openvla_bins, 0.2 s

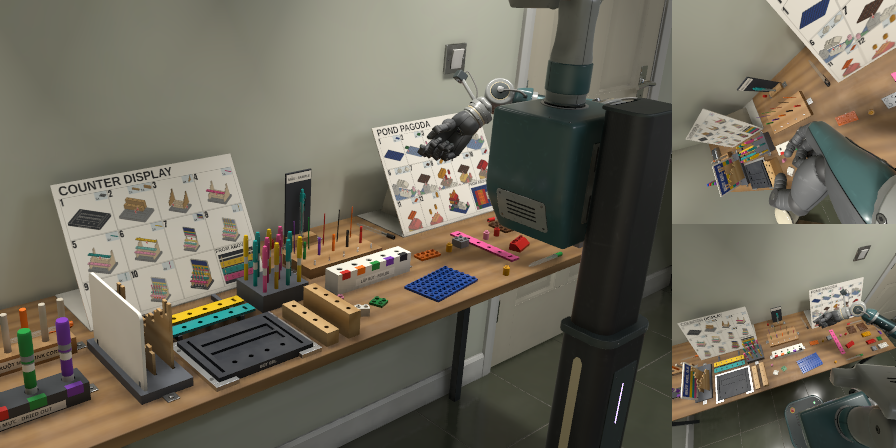R 204 -184 1799, -70 35 -62, -36 59 73, 14, tips 17 25 106, 18 65 107, 6 43 74, -11 40 66, -22 39 59. Base. Camera 785, 4 -93 -37

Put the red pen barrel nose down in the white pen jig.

119 130 138 88 152 143 29 128 129 128 128 127 128 128 128 128 129 128 128 128 128 128 128 128 128
